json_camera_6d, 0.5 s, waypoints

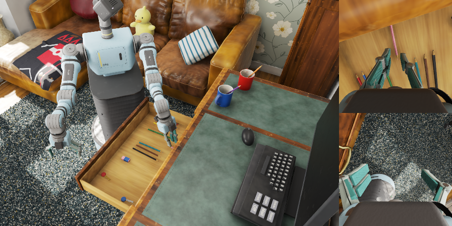R -505 204 1298, -6 73 68, -99 3 -12, 120. L 11 147 1375, 20 78 60, -70 54 -47, 25. Camera 1139, 0 -70 -72
{"right": {"position": [-0.505, 0.204, 1.298], "rotation": [0.113, 0.682, -0.722, -0.992, 0.033, -0.123], "gripper": 0.120}, "left": {"position": [0.011, 0.147, 1.375], "rotation": [0.687, 0.321, -0.652, -0.697, 0.543, -0.468], "gripper": 0.025}}

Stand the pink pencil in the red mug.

{"right": {"position": [-0.505, 0.204, 1.298], "rotation": [0.113, 0.682, -0.722, -0.992, 0.033, -0.123], "gripper": 0.120}, "left": {"position": [0.015, 0.159, 1.381], "rotation": [0.803, 0.182, -0.568, -0.548, 0.602, -0.581], "gripper": 0.025}}
